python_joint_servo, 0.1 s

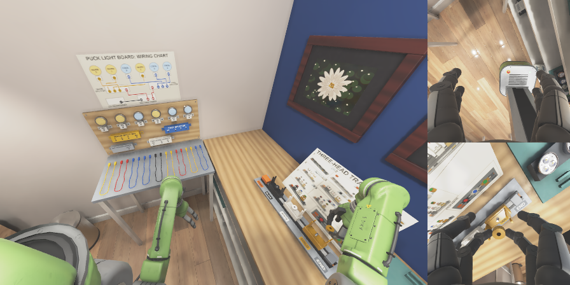R joints 30 -16 89 38 122 145 -80, 448 -408 171, 0 0 -100, -99 14 0, 74, tips 18 -48 147, 18 41 148, -18 19 148, -18 -19 147. L joints 8 -27 49 94 67 -156 148, 391 243 78, 0 0 -100, 0 -100 0, 126, tips 18 74 147, 18 -74 147, -18 -74 147, -18 74 147. Torso joints 775. Base. Camera 117 19 794, 77 17 -62, 22 -98 0
right.servo_j([0.519, -0.277, 1.553, 0.669, 2.123, 2.539, -1.399])
right.gripper.move(0.074)
right.move_thumb(0.018, -0.048, 0.147)
right.move_index(0.018, 0.041, 0.148)
right.move_middle(-0.018, 0.019, 0.148)
right.move_ring(-0.018, -0.019, 0.147)
left.servo_j([0.145, -0.463, 0.851, 1.637, 1.168, -2.725, 2.592])
left.gripper.move(0.126)
left.move_thumb(0.018, 0.074, 0.147)
left.move_index(0.018, -0.074, 0.147)
left.move_middle(-0.018, -0.074, 0.147)
left.move_ring(-0.018, 0.074, 0.147)
torso.move(0.775)
base.move(0.000, 0.000, 0.000)

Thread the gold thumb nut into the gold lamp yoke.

right.servo_j([0.484, -0.285, 1.473, 0.721, 2.180, 2.464, -1.385])
right.gripper.move(0.073)
right.move_middle(-0.018, 0.015, 0.146)
right.move_ring(-0.018, -0.016, 0.146)
